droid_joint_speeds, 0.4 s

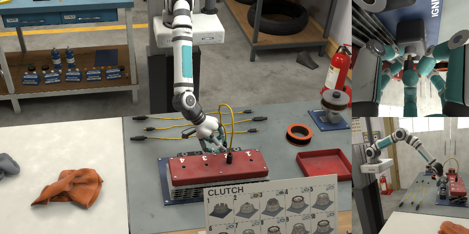R joints 6 60 79 55 48 -159, 724 85 95, 18 59 -79, -42 77 48, 34, tips 0 -31 146, 26 -8 108, 14 20 147, 12 -17 93, -23 -8 147. Torso joints 784. Base. Camera 1893 -266 1164, -79 11 -61, 14 99 0

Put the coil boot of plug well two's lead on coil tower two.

[0.01, -0.01, -0.07, -0.01, 0.13, 0.09, 0.78, 0.000, 0.000, 0.000, 0.000, 0.000, 0.000, 0.000, 0.000, 0.000, 0.000, 0.000, 0.000, 0.000, 0.000, 0.000, 0.000, 0.000, 0.000, 0.000]
